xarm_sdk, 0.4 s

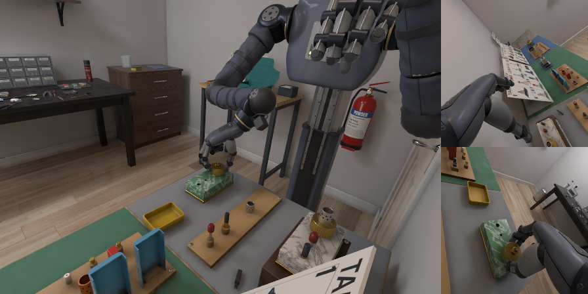R 491 -107 61, 0 1 -100, 67 -74 0, 34, tips 15 23 124, 24 71 125, 6 71 125, -10 43 56, -22 41 51. L 610 165 387, 17 0 -99, -99 0 -17, 96, tips 15 12 123, 21 -106 124, 4 -106 125, -13 -107 122, -28 -104 102. Camera 940 250 404, -71 -56 -44, -64 76 7
right.set_servo_cartesian([491.5, -106.6, 61.0, -179.8, -0.3, 42.0])
right.set_gripper_position(298)
right.move_thumb(15.1, 22.5, 124.3)
right.move_index(24.0, 71.1, 124.9)
right.move_middle(5.7, 71.3, 125.1)
right.move_ring(-10.3, 43.2, 55.6)
right.move_little(-21.9, 41.5, 50.9)
left.set_servo_cartesian([609.7, 164.5, 387.4, -170.1, 0.1, -89.9])
left.set_gripper_position(850)
left.move_thumb(15.1, 12.0, 123.1)
left.move_index(21.1, -105.6, 124.2)
left.move_middle(4.0, -106.2, 125.3)
left.move_ring(-12.5, -106.9, 121.5)
left.move_little(-28.2, -104.4, 102.2)

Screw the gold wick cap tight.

right.set_servo_cartesian([491.9, -106.6, 62.2, -179.8, -0.3, 53.2])
right.set_gripper_position(344)
right.move_thumb(15.2, 19.2, 124.5)
right.move_index(24.1, 74.4, 124.9)
right.move_middle(5.7, 74.4, 125.3)
right.move_ring(-10.0, 42.6, 55.7)
right.move_little(-21.5, 41.4, 50.9)
left.set_servo_cartesian([609.7, 164.7, 387.4, -170.1, 0.1, -89.9])
